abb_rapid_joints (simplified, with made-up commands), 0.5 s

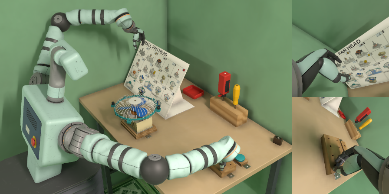R joints 68 94 -61 78 145 -62 -34, 576 -468 45, 0 0 -100, 77 64 0, 12, tips 13 27 105, 20 51 106, 5 52 106. L joints 160 60 -130 84 -95 79 -141, 628 219 312, 0 0 -100, -94 -34 0, 28, tips 13 -11 104, 12 -68 105, 5 -37 62. Torso joints 129. Base. Camera -167 -1153 1006, 43 73 -54, 84 -54 -5
T_ROB_R: MoveAbsJ [68.1,93.7,-60.8,77.6,145.1,-61.6,-33.7], v10, fine, tool0;
T_ROB_R: g_MoveTo 11.7;
T_ROB_R: Set_thumb [12.9,26.8,104.5];
T_ROB_R: Set_index [20.4,50.7,105.6];
T_ROB_R: Set_middle [5.3,51.6,105.5];
T_ROB_L: MoveAbsJ [159.7,60.0,-129.7,83.5,-95.0,79.1,-140.6], v10, fine, tool0;
T_ROB_L: g_MoveTo 28.4;
T_ROB_L: Set_thumb [12.9,-11.3,104.3];
T_ROB_L: Set_index [12.2,-67.8,105.4];
T_ROB_L: Set_middle [5.3,-36.8,62.0];
Set_torso [129.0];
Set_base [0.0,0.0,0.0];

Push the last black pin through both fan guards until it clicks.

T_ROB_R: g_MoveTo 0.0;
T_ROB_R: Set_thumb [13.3,39.4,100.5];
T_ROB_R: Set_index [19.2,43.0,103.6];
T_ROB_R: Set_middle [5.3,44.3,103.1];
T_ROB_L: g_MoveTo 28.5;
T_ROB_L: Set_thumb [12.2,-11.3,104.2];
T_ROB_L: Set_index [12.2,-68.2,105.4];
T_ROB_L: Set_middle [5.3,-36.8,62.1];
